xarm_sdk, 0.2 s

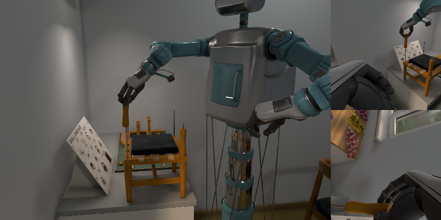R 597 -2 1193, 27 -46 -85, 88 48 1, 15, tips 16 30 124, 24 58 125, 7 62 124. L 404 493 1174, -29 -53 -80, -83 55 -6, 8, tips 15 -35 124, 24 -58 125, 6 -59 125. Base. Camera 944 977 1387, -45 -86 -22, -88 47 -1
right.set_servo_cartesian([597.2, -1.6, 1192.7, 179.2, 32.3, 118.4])
right.set_gripper_position(130)
right.move_thumb(15.5, 30.5, 124.2)
right.move_index(24.0, 58.5, 124.7)
right.move_middle(6.8, 61.7, 124.3)
left.set_servo_cartesian([404.4, 493.1, 1174.1, -175.3, -37.0, -126.0])
left.set_gripper_position(72)
left.move_thumb(14.9, -35.3, 124.3)
left.move_index(23.6, -58.3, 125.1)
left.move_middle(6.1, -58.5, 125.4)
base.move(0.0, 0.0, 0.0)

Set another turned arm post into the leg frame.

right.set_servo_cartesian([598.0, -2.3, 1183.7, 179.1, 32.3, 118.4])
right.set_gripper_position(3)
right.move_thumb(16.7, 43.3, 120.2)
right.move_index(22.4, 53.9, 123.1)
right.move_middle(6.0, 54.2, 120.9)
left.set_gripper_position(73)
left.move_thumb(14.8, -34.8, 123.7)
left.move_index(23.6, -58.5, 125.1)
left.move_middle(6.1, -58.9, 124.8)
